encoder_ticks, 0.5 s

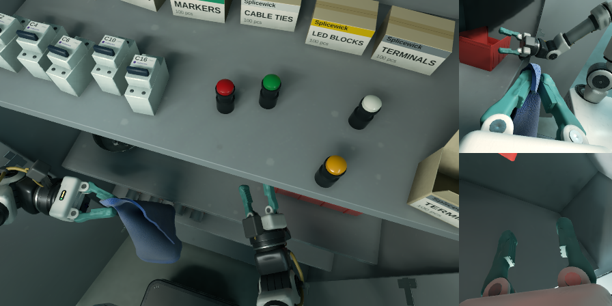R joints 21 -2 18 145 -36 -63 -28, 472 -100 928, 88 48 6, -28 60 -75, 50. L joints 21 -1 -10 129 -105 -108 49, 341 140 981, 14 -99 0, -99 -14 0, 2. Torso joints 428. Camera 279 -105 1504, 39 12 -91, 30 -95 0
2290,2031,2252,3697,1636,1330,1732,50,2288,2032,1936,3521,853,822,2611,2,428

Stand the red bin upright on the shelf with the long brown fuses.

2294,2022,2237,3655,1813,1445,1845,50,2288,2032,1936,3521,853,821,2611,0,428
